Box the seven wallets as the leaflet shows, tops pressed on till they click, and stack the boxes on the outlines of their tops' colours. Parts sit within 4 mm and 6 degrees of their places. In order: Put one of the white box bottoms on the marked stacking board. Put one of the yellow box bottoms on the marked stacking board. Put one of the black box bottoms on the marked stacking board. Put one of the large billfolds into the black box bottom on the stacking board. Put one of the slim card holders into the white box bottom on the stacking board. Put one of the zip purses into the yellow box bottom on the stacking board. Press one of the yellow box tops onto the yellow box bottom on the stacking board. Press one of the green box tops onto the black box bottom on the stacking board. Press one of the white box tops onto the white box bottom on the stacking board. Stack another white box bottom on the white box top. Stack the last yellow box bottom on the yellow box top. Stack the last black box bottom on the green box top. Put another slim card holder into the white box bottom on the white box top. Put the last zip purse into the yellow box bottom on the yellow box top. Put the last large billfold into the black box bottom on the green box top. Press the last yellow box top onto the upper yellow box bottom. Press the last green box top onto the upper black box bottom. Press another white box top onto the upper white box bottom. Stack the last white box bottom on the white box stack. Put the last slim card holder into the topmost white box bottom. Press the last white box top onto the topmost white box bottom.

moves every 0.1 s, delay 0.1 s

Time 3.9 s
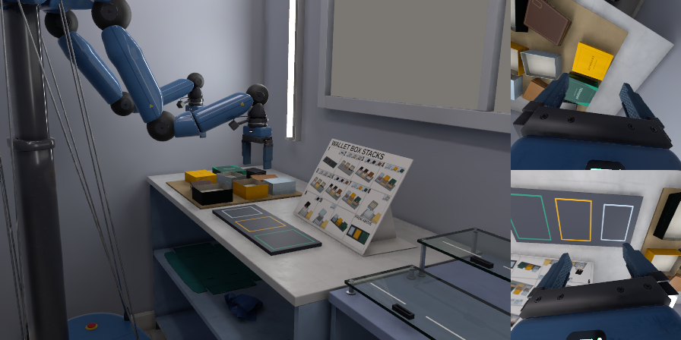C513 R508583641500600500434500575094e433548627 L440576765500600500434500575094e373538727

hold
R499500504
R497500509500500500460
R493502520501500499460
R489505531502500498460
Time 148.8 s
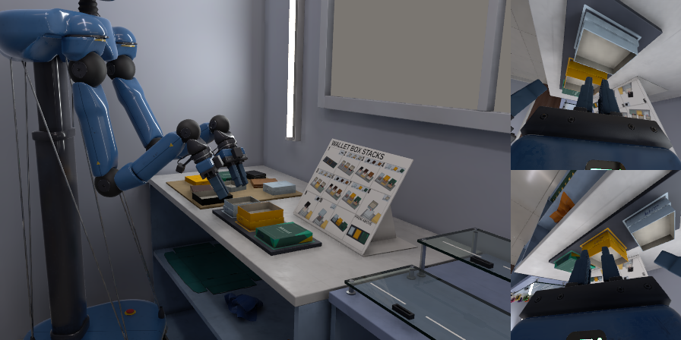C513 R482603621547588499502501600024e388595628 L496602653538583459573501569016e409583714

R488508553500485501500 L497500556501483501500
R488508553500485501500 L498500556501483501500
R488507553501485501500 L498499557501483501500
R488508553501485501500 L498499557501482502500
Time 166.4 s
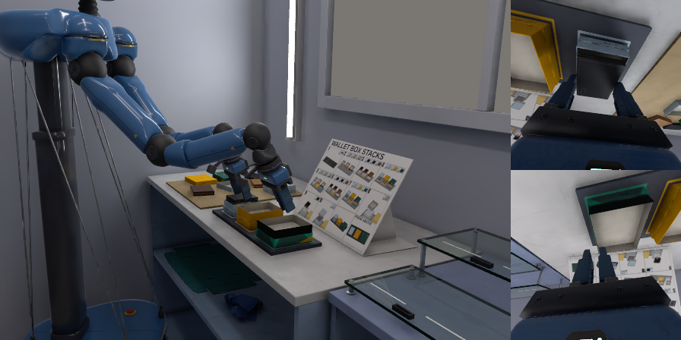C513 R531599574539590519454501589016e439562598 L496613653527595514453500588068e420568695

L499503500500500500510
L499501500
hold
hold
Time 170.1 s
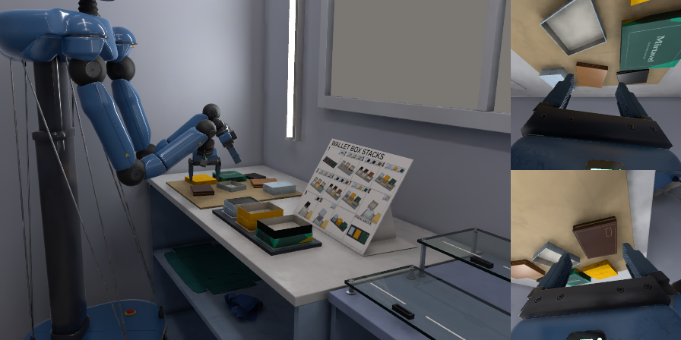C513 R453612717490590542403500476094e401590647 L487600754547588506488500599078e393592740

R494512513500499500500
R497508505500499500500
R500503501
hold
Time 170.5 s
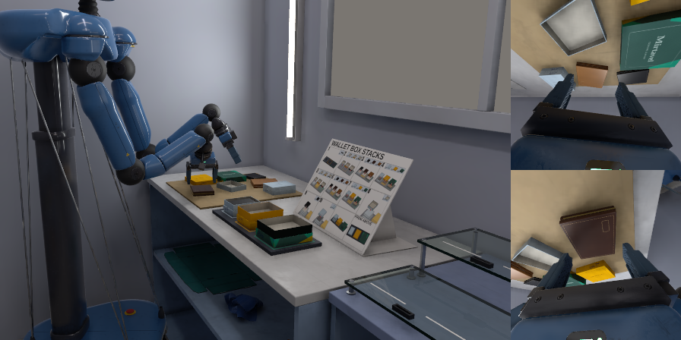C513 R451617722489590542403500474094e400590649 L487600753547588506488500599078e393592740

R500500500
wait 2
R501503499
R501507499
R501510499501500501500
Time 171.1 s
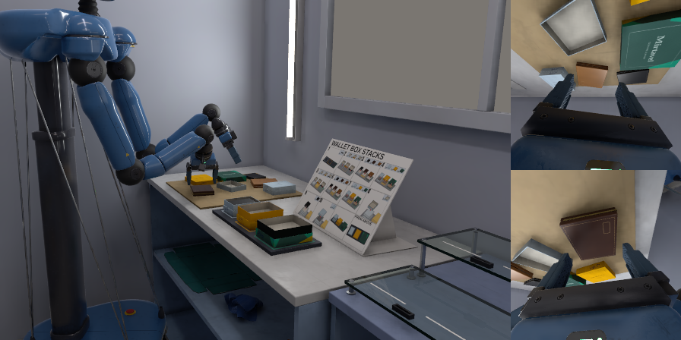C513 R451618722489590542403500474094e399590649 L487600753547588506488500599078e393592740

R500512499
R500510499
R500505500
R500502500
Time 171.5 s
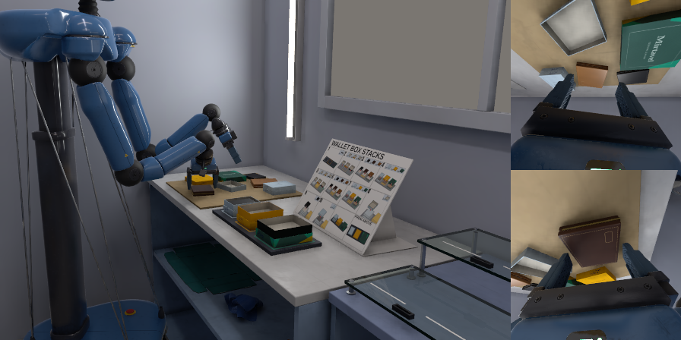C513 R451622722488590543403499474094e399590648 L487600753547588506488500599078e393592740

hold
hold
R500500500500500500482
hold
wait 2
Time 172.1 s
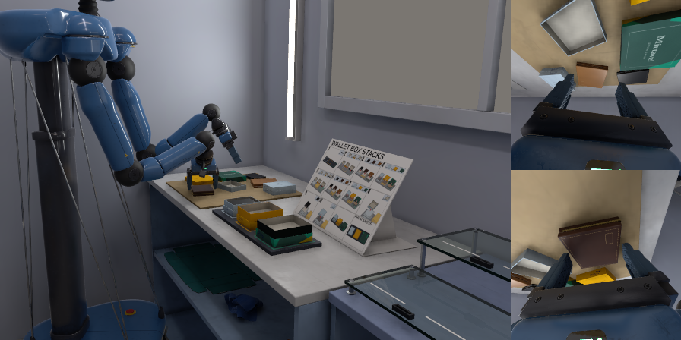C513 R451623722488590543403499474094e398591648 L487600753547588506488500599078e393592740

hold
hold
R500498500
R500494500
R500489500
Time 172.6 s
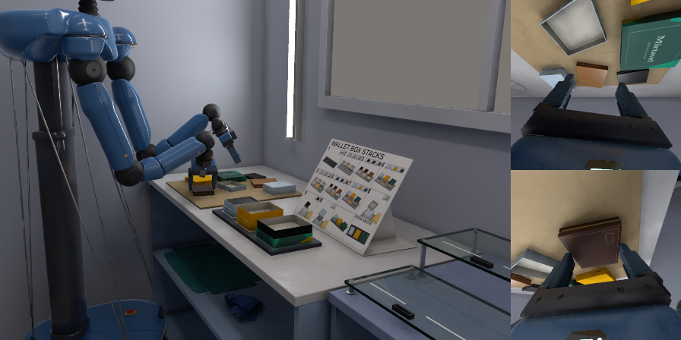C513 R451623722488590543403499474084e399591648 L487600753547588506488500599078e393592740

R500486500
R500486500
R499491500
hold
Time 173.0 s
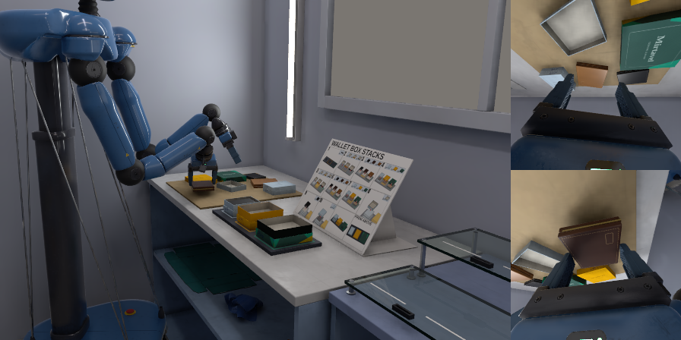C513 R451617722488590543403500474084e400590649 L487600753547588506488500599078e393592740

hold
R500500500
R500498500
R500492500
R502486497500501500500
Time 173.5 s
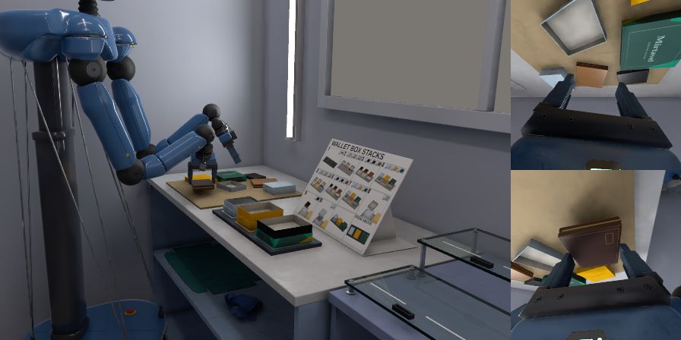C513 R451616722488590543403499474084e400590649 L487600753547588506488500599078e393592740

R508481485500504500500
R516479472500507500500
R522483461500510500500
R526489455500514500500
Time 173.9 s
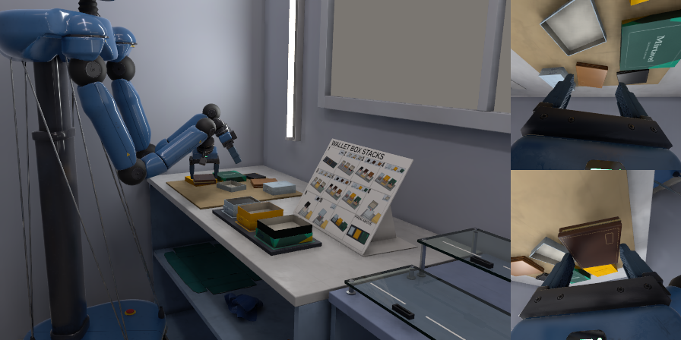C513 R455609716491590544402500480084e402590648 L487600754547588506488500599078e393592740

R527493453499517500500
R527494453499518500500
R526495455499518500500
R525495457500519500500
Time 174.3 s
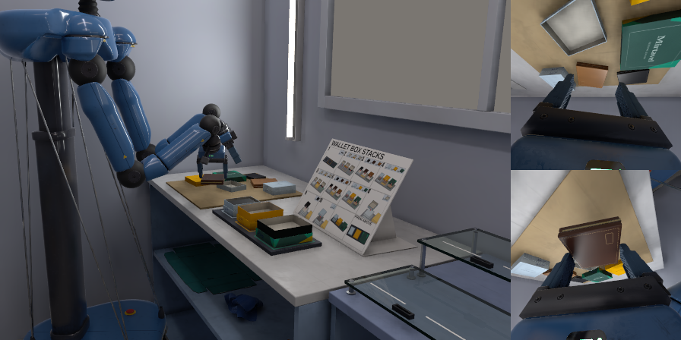C513 R467605696501590544400499503084e402591641 L487600753547588506488500599078e393592740

R524495458500519500500
R523495459499519500500
R523495461499519500500
R523495461500519500500
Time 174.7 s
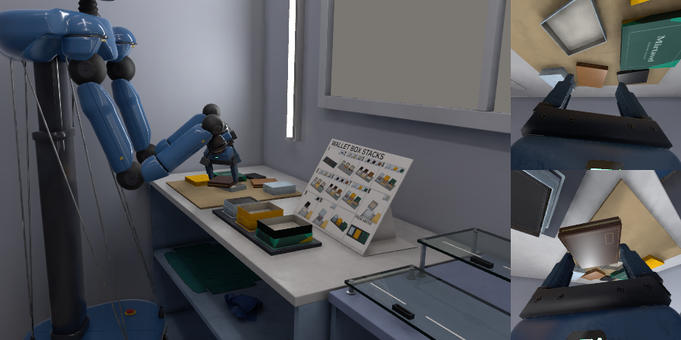C513 R478603678513590542405499531084e404591636 L487600753547588506488500599078e393592740

R523495460500519499500
R523495460499519499500
R523495459499519500500
R524495458500519500500
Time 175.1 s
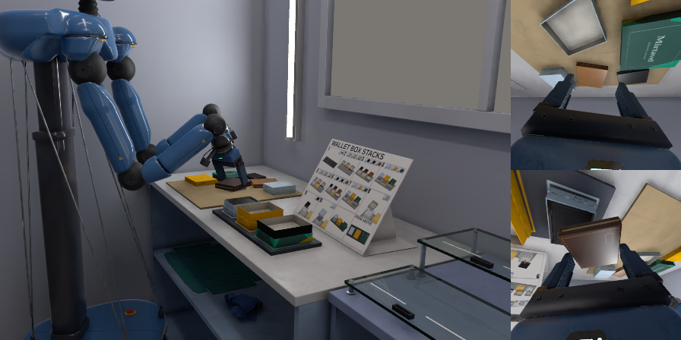C513 R489601660525590536418500557084e406590632 L487600753547588506488500599078e393592740

R525494455500518500500
R526494453500518500500
R527495452499518500500
R527497452499516500500
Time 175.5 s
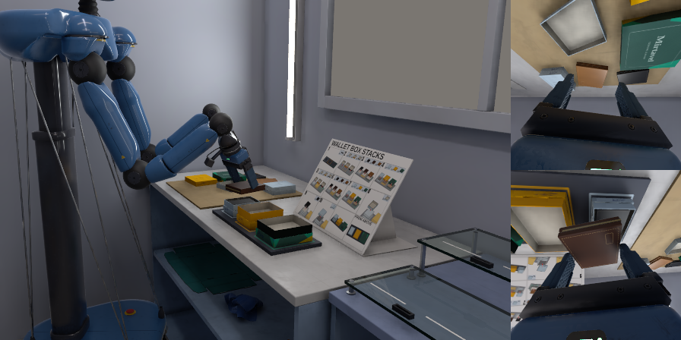C513 R501599641534590528437499578084e413588627 L487600753547588506488500599078e393592740

R524504458500512499500
R518512468500508499500
R509516483
R503516495499501500500
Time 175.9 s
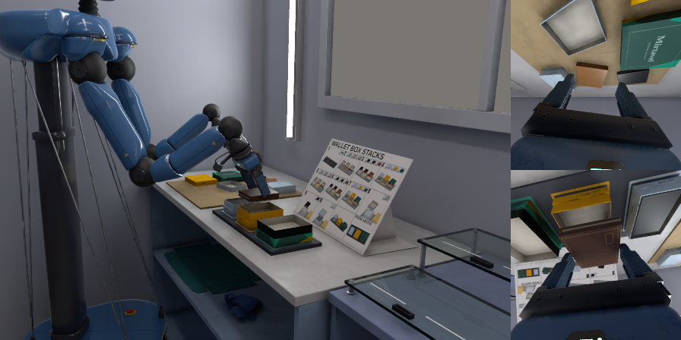C513 R511601623538590522453499588084e418584622 L487600753547588506488500599078e393592740

R500511500
hold
hold
hold
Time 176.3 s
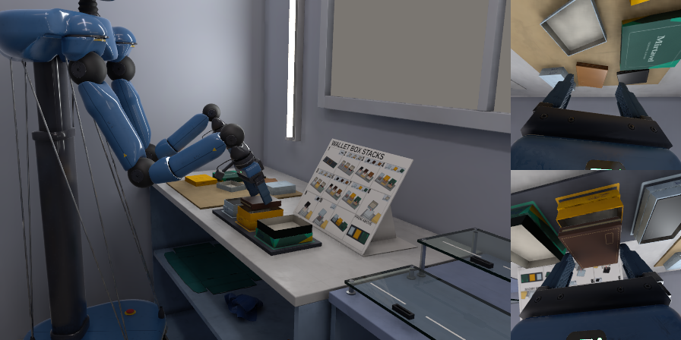C513 R512606622539590520454500589084e417585622 L487600753547588506488500599078e393592740

hold
R499503501
R498506502501500499500
R498508502
R499509501
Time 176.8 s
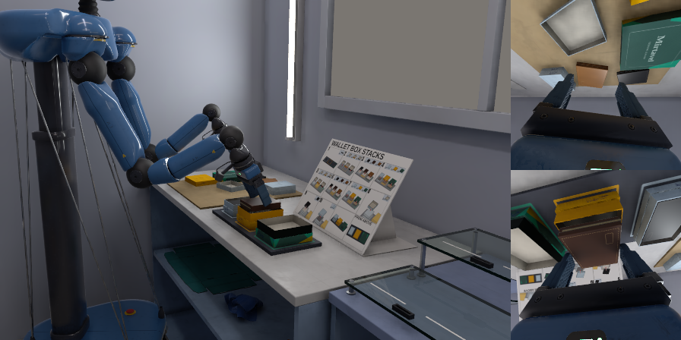C513 R512608622539590521454499589084e416586622 L487600753547588506488500599078e393592740

R500508500
R500505500500500500510
hold
hold
